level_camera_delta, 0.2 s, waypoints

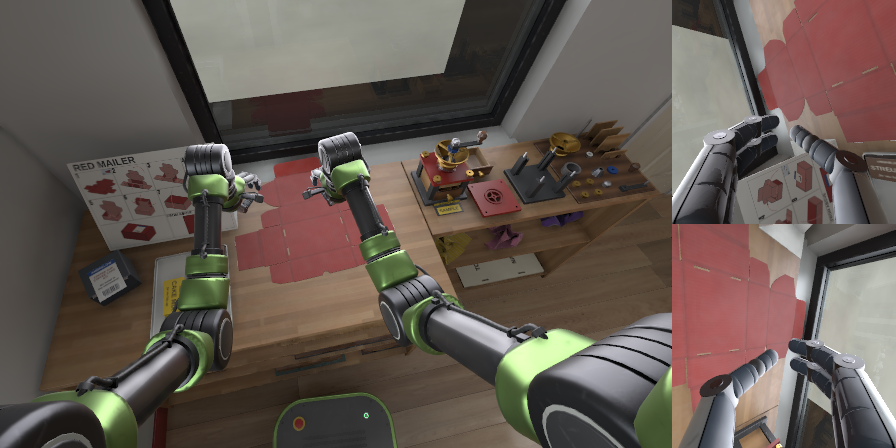R -41 711 580, -34 74 58, -37 -67 64, 12, tips 0 -15 145, 12 14 146, -12 14 146. L -230 711 561, 21 74 64, -23 67 -70, 12, tips 0 15 146, 12 -14 147, -12 -14 147. Base. Camera 972, 0 84 54, 100 0 0

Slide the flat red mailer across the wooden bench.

R500500502499501499499t500500500i500500500m500500500 L500500502499499500499t500500500i500500500m500500500 B518396557
